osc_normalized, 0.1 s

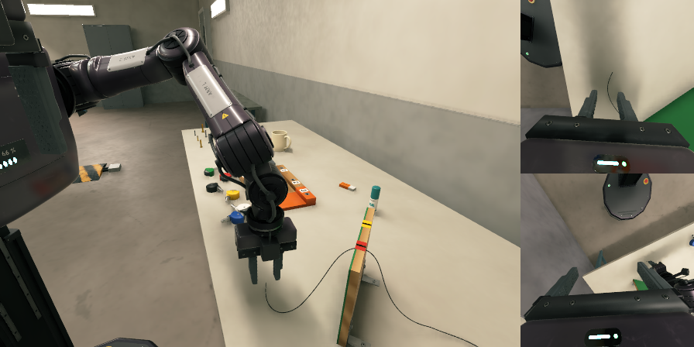R 369 -247 1238, 0 0 -100, 0 100 0, 110. L 549 10 889, 0 0 -100, 95 30 0, 37. Camera 581 -404 1312, -9 90 -42, 100 9 -1

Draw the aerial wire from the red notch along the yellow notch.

[0.000, 0.000, 0.000, 0.000, 0.000, 0.000, -1.00, 0.004, 0.001, -0.065, 0.000, 0.000, 0.000, 0.33]
